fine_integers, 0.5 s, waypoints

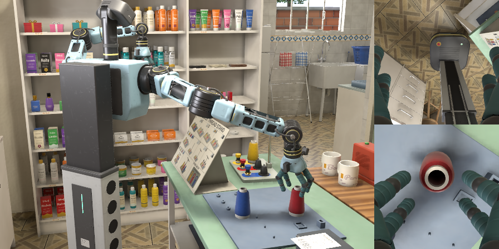R 96 -771 113, 20 -6 -98, -28 -96 0, 55, tips 19 -36 131, 19 35 131, -19 36 131, -19 -36 131. L 472 146 438, 0 0 -100, 0 -100 0, 112, tips 19 66 131, 19 -66 131, -19 -66 131, -19 66 131. Base. Camera -1235 -1100 672, 84 48 -24, 50 -87 -1
9630,-77123,11323,30662,-4357,3246,5503,1881,-3575,13104,1857,3547,13120,-1857,3587,13096,-1857,-3556,13137,47179,14611,43805,-31408,-3,23,11170,1857,6611,13104,1857,-6607,13105,-1857,-6607,13105,-1857,6614,13101,0,0,0

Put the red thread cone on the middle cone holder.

9554,-77184,9521,30647,-4222,3300,5546,1881,-3595,13106,1857,3581,13122,-1857,3619,13098,-1857,-3590,13139,47141,14620,43820,-31420,-1,1,11170,1856,6610,13104,1857,-6607,13105,-1857,-6607,13105,-1857,6614,13101,62,50,-3
